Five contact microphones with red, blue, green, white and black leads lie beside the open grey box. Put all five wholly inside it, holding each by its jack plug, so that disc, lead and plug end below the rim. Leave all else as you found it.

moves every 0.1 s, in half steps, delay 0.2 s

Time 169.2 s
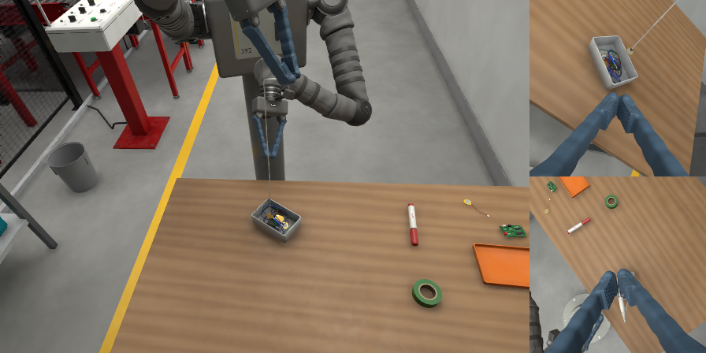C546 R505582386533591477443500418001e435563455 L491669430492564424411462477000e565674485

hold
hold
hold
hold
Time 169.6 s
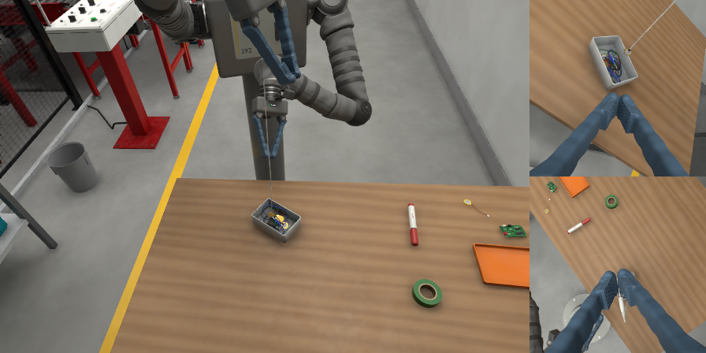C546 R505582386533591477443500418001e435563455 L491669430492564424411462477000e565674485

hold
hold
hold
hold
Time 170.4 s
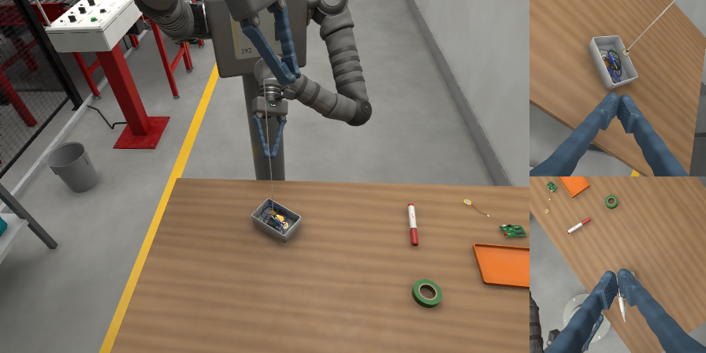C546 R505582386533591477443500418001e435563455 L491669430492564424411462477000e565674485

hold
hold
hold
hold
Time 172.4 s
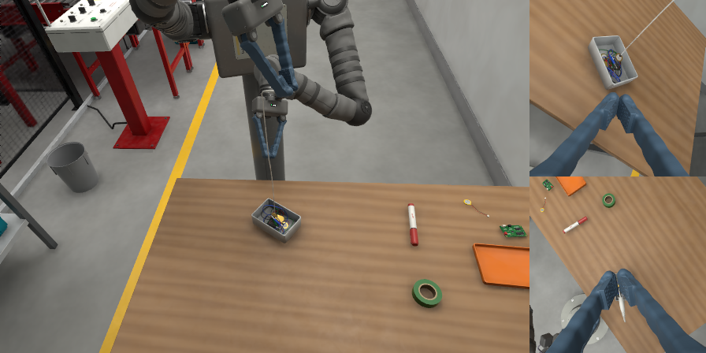C546 R503589381533591477443500418001e433567453 L491669430492564424411462477000e565674485

R610566488
R614564516
R570558544499500503500
R525550567502500503500
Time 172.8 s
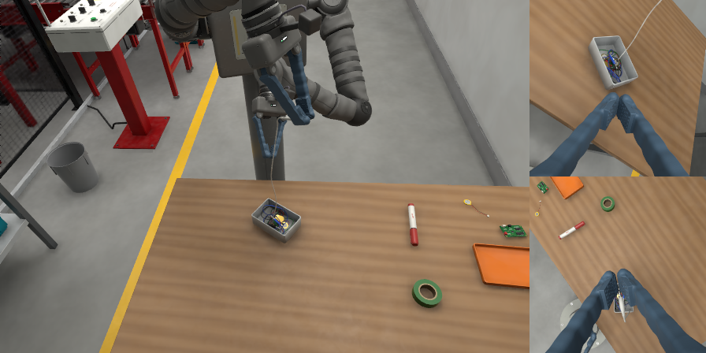C546 R516599376533592477443500418001e447572453 L491669430492564424411462477000e565674485

R490544582
R450546594504500502500
R414554601e341538483
R383562585506498501500
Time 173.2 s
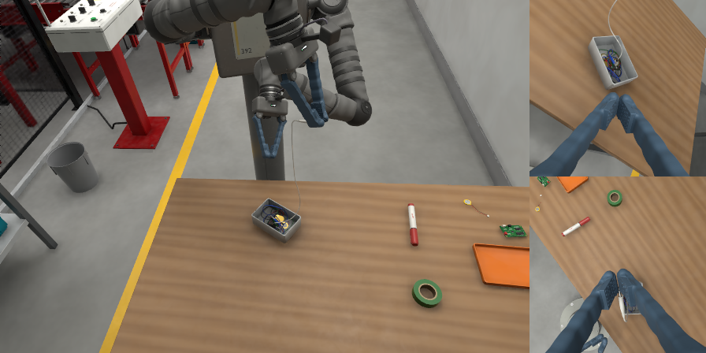C546 R517607388531592477443499418001e433576449 L491669430492564424411461477000e565674485

R366564553506498501500
R380566500507498503500
R410566450
R461568407505500504500
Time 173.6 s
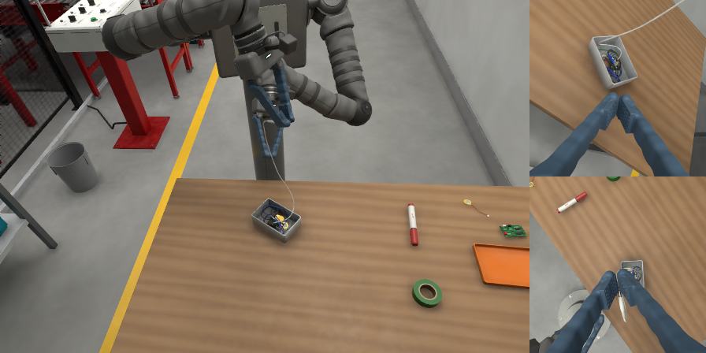C546 R498617398531592478443499418001e407584448 L491669430492564424411461477000e565673485

R514568378
R566568379
R605566392
R625564432497502502500
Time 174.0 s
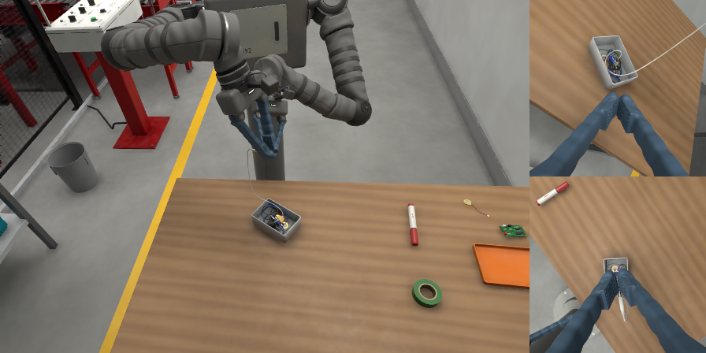C546 R496628381530594482443502418001e415589446 L491669430492564424411462477000e565674485

R630562478
R605560529498500504500
R567558574
R511554604
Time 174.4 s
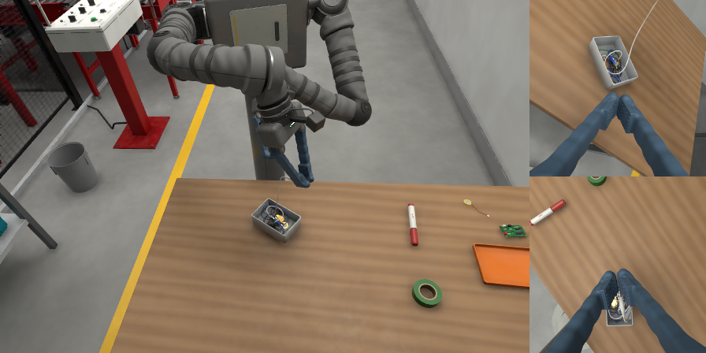C546 R516639374528594481443500418001e439593445 L491669430492564424411462477000e565674485

R454552618501500502500e367538491
R408552606
R378552581506500501500
R377554534
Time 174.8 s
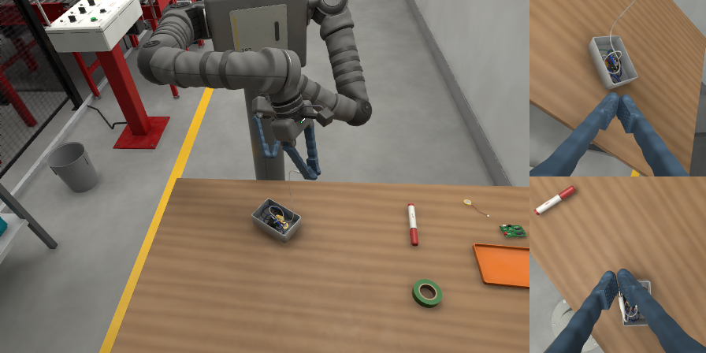C546 R513647391527594479443498418001e422598443 L491669430492564424411461477000e565674485

R396554485
R445554438504500502500
R501554403
R558554393502500503500
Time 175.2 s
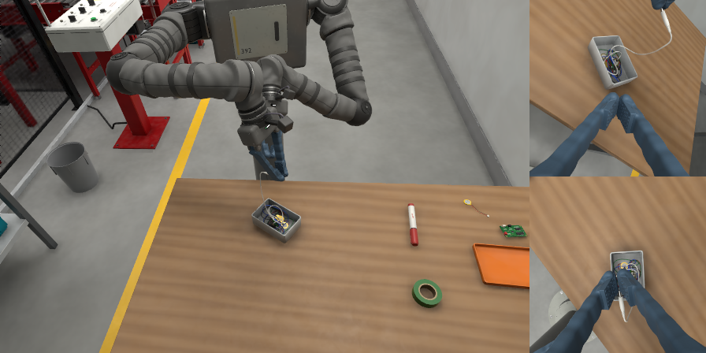C546 R497655394527594481443500418001e407603445 L491669430492564424411461477000e565673485

R602554399
R617554434499500503500
R611554478
R571552527497500502500
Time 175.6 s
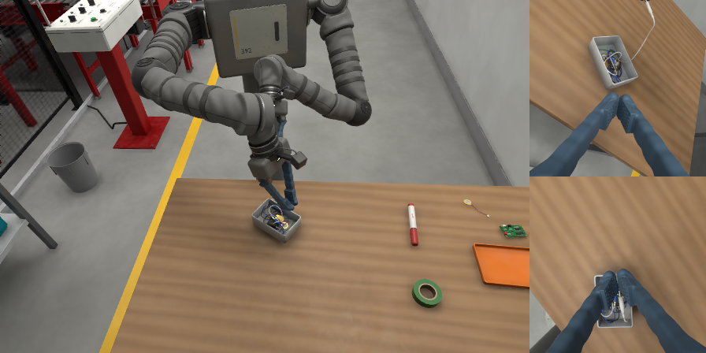C546 R508665377526595485443502418001e429607442 L491669430492564424411462477000e565674485

R521552567
R462552590498500501500
R414552593501500502500
R404558569
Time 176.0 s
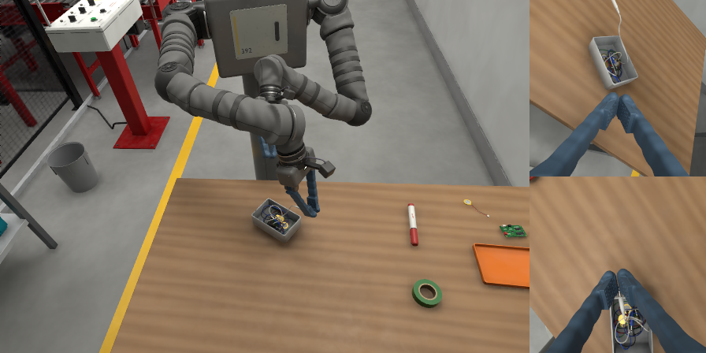C546 R515673384524595482443499418001e430612442 L491669430492564424411462477000e565674485

R420564531506500501500
R449572501
R468578487504500502500
R480576487502500503500
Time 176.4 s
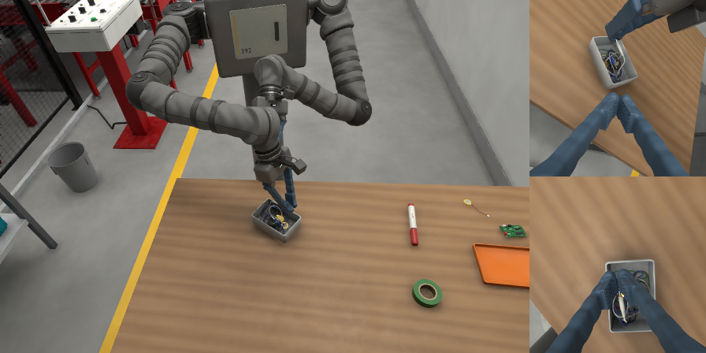C546 R502683391524596484443500418001e413617444 L491669430492564424411462477000e565674485

R488568491
R495548496
R499528498
hold
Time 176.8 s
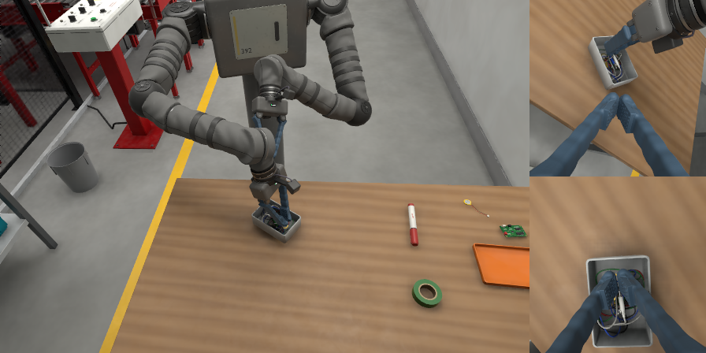C546 R499695390523596485443500418001e414623444 L491669430492564424411462477000e565674485

R500504500
hold
hold
hold
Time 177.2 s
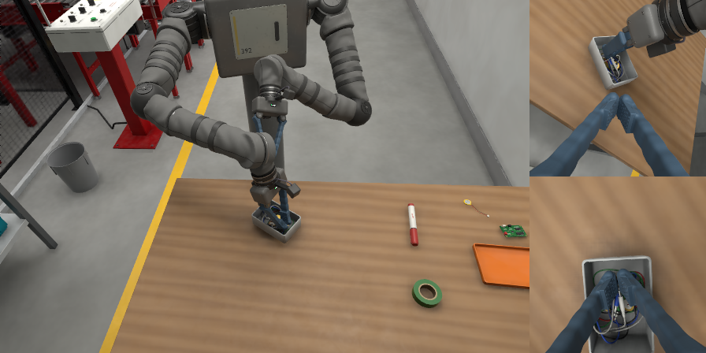C546 R499696390523596484443500418001e414624444 L491669430492564424411462477000e565674485

R500498500500500500510 L500500500500500500530
R500496500500500500508
hold
R500494500
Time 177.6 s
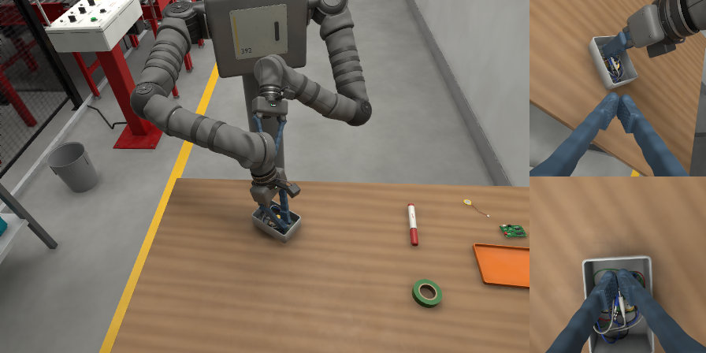C546 R499696390523596484443500418001e414624444 L491669430492564424411462477000e565674485

R498488501
R498476501e493494500
R497456502
R495436503
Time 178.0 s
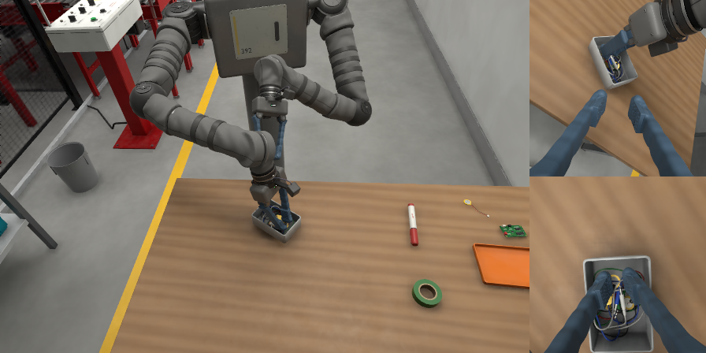C546 R499694390523596484443500418014e414623444 L491669430492564424411462477030e565674485

R495414503
R494396501
R488388491
R475386478
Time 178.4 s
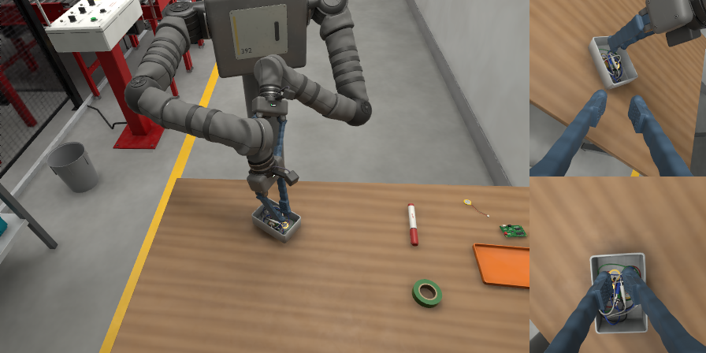C546 R498682390523596484443500418014e412617444 L491669430492564424411462477030e565674485

R459386460
R443390443
R425408424
R408436409
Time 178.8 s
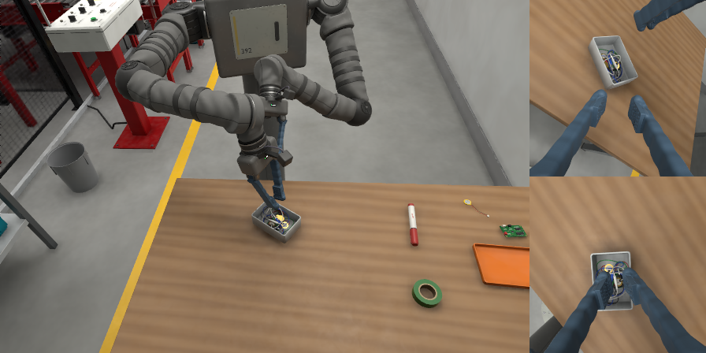C546 R493663385523596484443500418014e410606444 L491669430492564424411462477030e565674485

R396470397
R396500397
R413538413
R435566437
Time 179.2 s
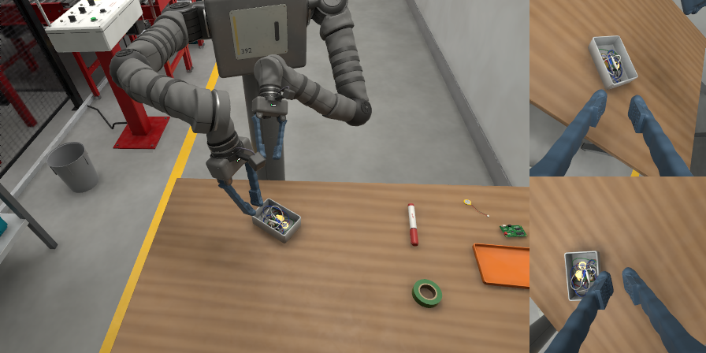C546 R477656369523596485443501418014e411601444 L491669430492564424411462477030e565674485

R461570461
R479558478
R491534489
hold
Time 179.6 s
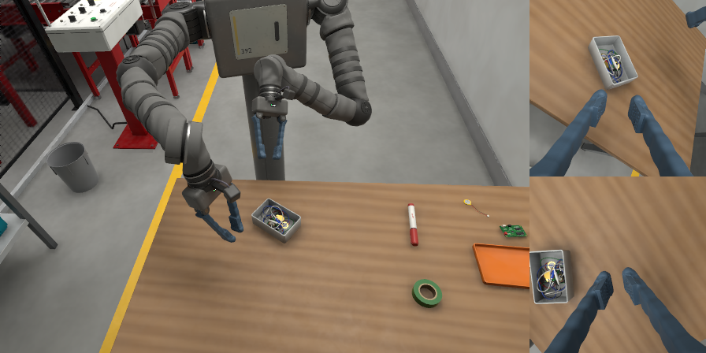C546 R469665361523596485443501418014e413606444 L491669430492564424411462477030e565674485

hold
hold
hold
hold
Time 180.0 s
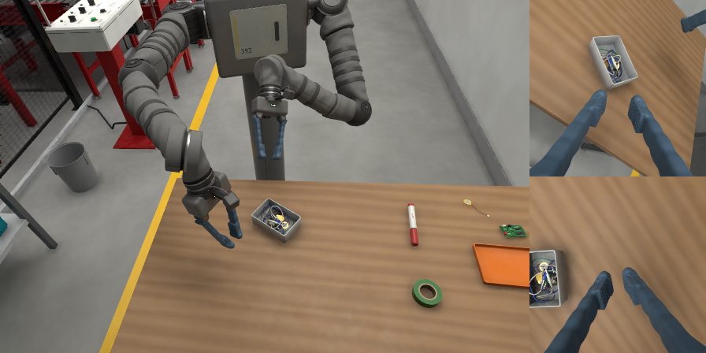C546 R468667360523596485443500418014e413607443 L491669430492564424411462477030e565674485

hold
hold
hold
hold
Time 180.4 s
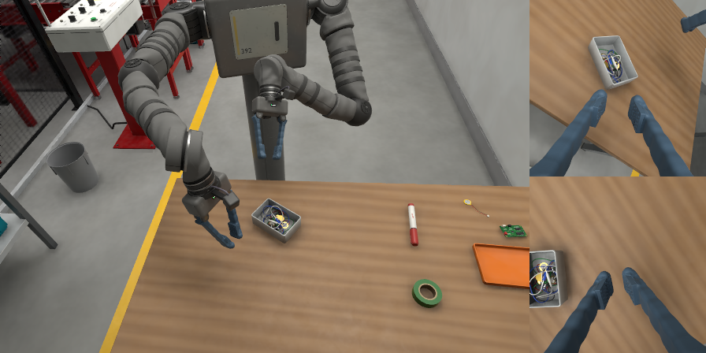C546 R468667360523596484443500418014e413607444 L491669430492564424411462477030e565674485

hold
hold
